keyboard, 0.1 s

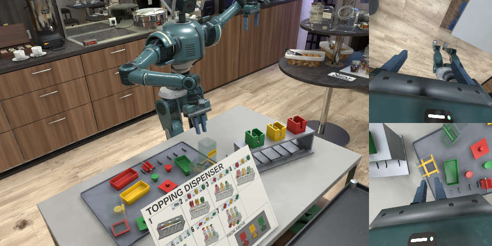R 32 658 1064, 15 96 -23, -86 1 -51, 20. L 363 401 1768, 0 100 0, -64 0 -77, 110. Base. Camera 831, -3 50 86, 100 6 0

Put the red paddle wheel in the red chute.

R> a26 f6 s1 k1 q1
